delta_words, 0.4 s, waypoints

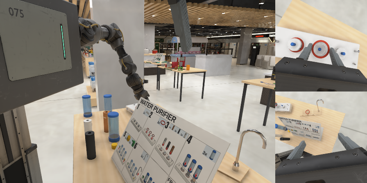R 122 -6 235, 32 86 39, 78 0 -63, 110. L 63 384 1098, 44 86 27, 54 0 -84, 58. Base. Camera 480, 0 26 97, 100 0 0

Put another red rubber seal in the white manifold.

R near 1 L left 1 down 1 away 3 tipaway 0 close 15 B500500500
